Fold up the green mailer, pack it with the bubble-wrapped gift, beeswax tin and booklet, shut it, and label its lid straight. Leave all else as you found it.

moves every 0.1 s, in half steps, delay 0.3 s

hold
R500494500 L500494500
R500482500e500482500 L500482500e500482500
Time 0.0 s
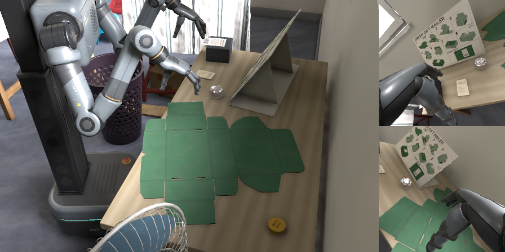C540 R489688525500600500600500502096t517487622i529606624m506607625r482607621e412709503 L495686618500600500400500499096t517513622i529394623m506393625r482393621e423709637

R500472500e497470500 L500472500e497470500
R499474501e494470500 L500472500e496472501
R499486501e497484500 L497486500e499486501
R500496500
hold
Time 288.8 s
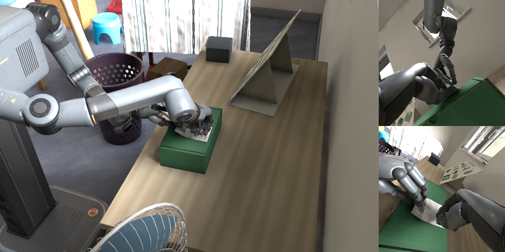C540 R504702485504600508550492586000t517541623i524552624m506550625r487551621e405653443 L486704492582553478449585514000t517457623i524446624m506446624r487450620e383710578

R501530501
R500530500t501509497i499493498m500498499
R499530501t503519492i499488495m500495497
Rt504525488i499483493m500493496
Rm500493496
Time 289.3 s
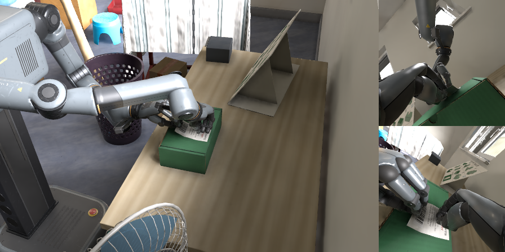C540 R505706490505600508550491586000t517541623i524552625m506550625r487551621e407650455 L486704492582553478449585514000t517458623i524447624m506447624r487450620e384710578

Ri499485493
Lt502486495i499509496m500506497
Lt500497499i500502499m500501499r500501500
L501496501t500501500i500499500m500499500r500499500
Lt500501500i500498500m500498500r500498500
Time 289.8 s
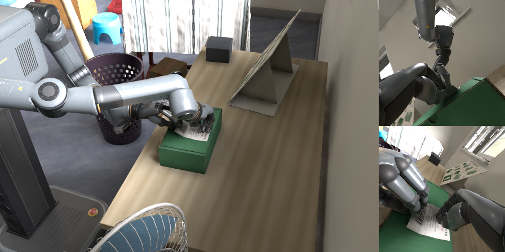C540 R505707491505600508550491586000t515543622i524549624m506550624r487551621e407650456 L486704492582553478449585514000t518458623i524447624m506447624r487450620e384710578

L503494500t500501499i500497500m500497500r500498500
Lt500501499i500497500m500497500r500497500
L503494500t500506499i501493500m500493500r499493500
Lt499511500i501490501m500491501r499487500
L500494500t499512500m500492501
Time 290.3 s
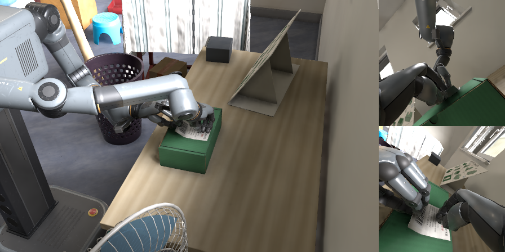C540 R505707491505600508550491586000t515544622i524550624m506550624r487551621e407650456 L486703492582553478449585514000t518462624i524445624m506445624r487448620e383710578

L500494500t499509499r499492501
L499494501t499505499m500498500
L487496504
L470494509t498501499
L455492513t499500499
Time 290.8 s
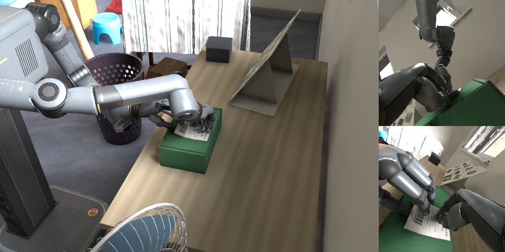C540 R505707491505600508550491586000t515544622i524550624m506550624r487551621e407650456 L486702492582553478449585514024t518475623i525434625m506435625r486435621e384710578

L443488522t499498500
L437486530t500496501
L442484529t501496501
L469492516e476494524
L496500504
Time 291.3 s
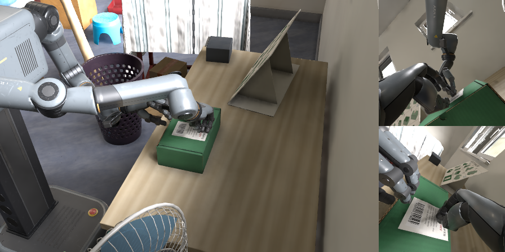C540 R505707491505600508550491586000t515544622i524550624m506550624r487551621e407650456 L477700495582553478449585514026t516476623i525434625m506434624r486434621e376710582

hold
hold
hold
hold
L507504499
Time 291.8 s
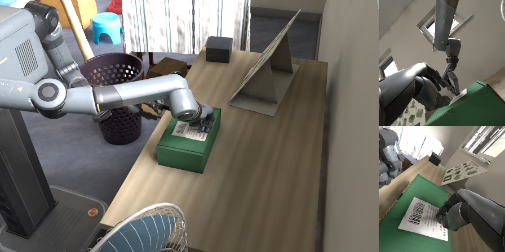C540 R505707491505600508550491586000t515544622i524550624m506550624r487551621e407650456 L468697499582553478449585514022t517472624i525434625m506434624r486434621e369709588

L510506499
L510506499
hold
hold
R500504494 L505498531500502503500
R496486496 L506490561501502504500
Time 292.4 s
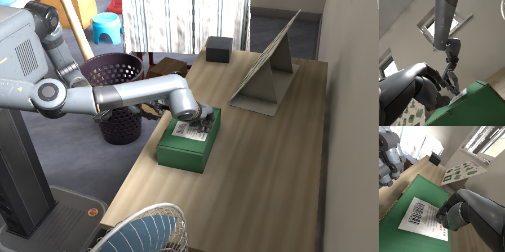C540 R505707491505600508550491586000t515544622i524550624m506550624r487551621e407650456 L469698499582553478449585514022t517472624i525434625m506434624r486434621e370709587

R480480503500502500500e484526423 L503486567
R460482511 L498486561500500503500
R450498512500502500500 L498486561
R462512509 L500486566501502501500
R477524508 L502486574501502504500
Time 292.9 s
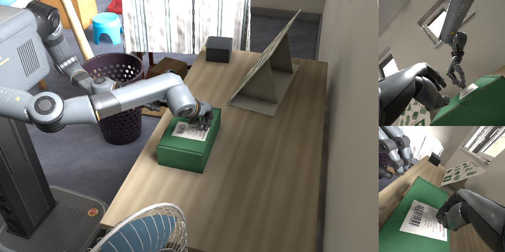C540 R504705491504600507551492586000t515544622i524550624m506550624r487551621e405654446 L470697510581555478447584515022t517472624i525434625m506434624r486434621e366705595

R489528505 L503486575e474458553
R496524501t505521490i499486493 L502488559500500503500
Rt505523489i499485493 L500494528
R493512501500500503500
R486492503
